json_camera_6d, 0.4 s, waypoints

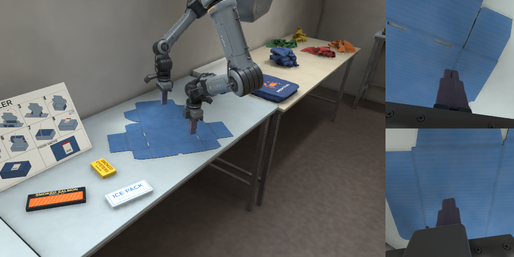R -153 -141 1725, -5 86 51, 46 47 -75, 0. L -2 11 1481, -5 86 50, 46 47 -75, 0. Base. Camera 818, 5 -86 -51
{"right": {"position": [-0.153, -0.141, 1.725], "rotation": [0.887, -0.196, 0.418, 0.458, 0.472, -0.753], "gripper": 0.000}, "left": {"position": [-0.002, 0.011, 1.481], "rotation": [0.885, -0.192, 0.424, 0.462, 0.470, -0.752], "gripper": 0.000}, "base": [0.000, 0.000, 0.000]}

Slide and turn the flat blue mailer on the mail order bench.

{"right": {"position": [-0.138, -0.113, 1.720], "rotation": [0.887, -0.196, 0.418, 0.459, 0.472, -0.753], "gripper": 0.004}, "left": {"position": [-0.122, 0.034, 1.450], "rotation": [0.996, 0.018, 0.082, 0.062, 0.507, -0.860], "gripper": 0.005}, "base": [0.000, 0.000, 0.000]}
